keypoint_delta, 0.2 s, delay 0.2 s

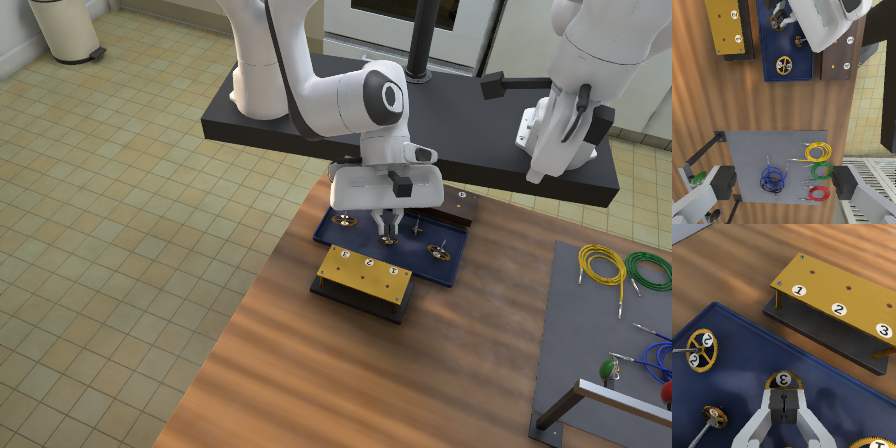R 117 662 544, 6 65 -76, -99 -7 -14, 2. L 291 425 487, -10 99 -3, 42 7 91, 80. Camera 1497, 3 77 64, 100 -4 0

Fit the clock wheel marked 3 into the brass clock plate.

R495470485496512512505513513 L500500500500500500500500500
